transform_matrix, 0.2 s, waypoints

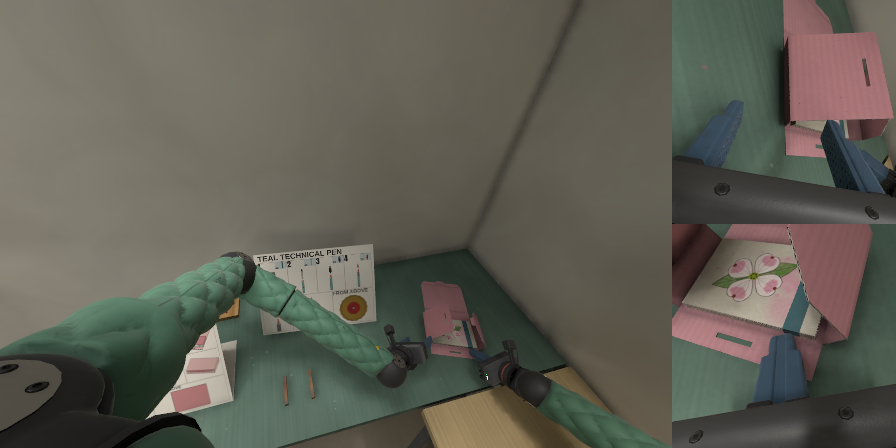R 665 -284 16, 60 50 -63, 64 -77 0, 0. L 629 -97 48, 79 -38 -48, -2 -80 60, 70. Base. Camera 139 25 909, 73 25 -64, 33 -95 0
right matrix: 0.480 0.639 0.602 0.665 0.403 -0.769 0.496 -0.284 0.779 0.005 -0.627 0.016; gripper: 0.000
left matrix: 0.612 -0.015 0.790 0.629 0.464 -0.803 -0.375 -0.097 0.640 0.596 -0.484 0.048; gripper: 0.070
base: 0.000 0.000 0.000

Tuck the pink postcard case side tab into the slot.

right matrix: 0.493 0.637 0.592 0.664 0.410 -0.771 0.488 -0.284 0.767 0.002 -0.642 0.006
left matrix: 0.611 -0.016 0.791 0.662 0.469 -0.798 -0.379 -0.085 0.638 0.602 -0.480 0.045
